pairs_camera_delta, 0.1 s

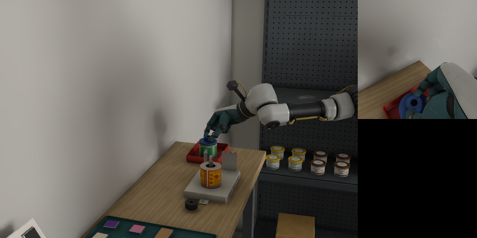R 98 55 1453, -58 81 6, -31 -29 91, 11, tips 15 28 124, 16 66 125, 6 44 71, -10 40 63, -21 39 57. Base. Camera 589, -2 -95 -31

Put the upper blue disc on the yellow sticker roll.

position x=-1 y=-17 z=-14 rotation rx=+0.4 ry=-1.8 rz=-0.8 grip=-11 thumb thumb_x=+1 thumb_y=+13 thumb_z=-3 index index_x=+1 index_y=-14 index_z=-4 middle middle_x=+0 middle_y=+0 middle_z=-2 ring ring_x=+0 ring_y=+0 ring_z=-2 little little_x=+1 little_y=+1 little_z=-2 | base forward=+0 left=+0 turn_left=+0.0
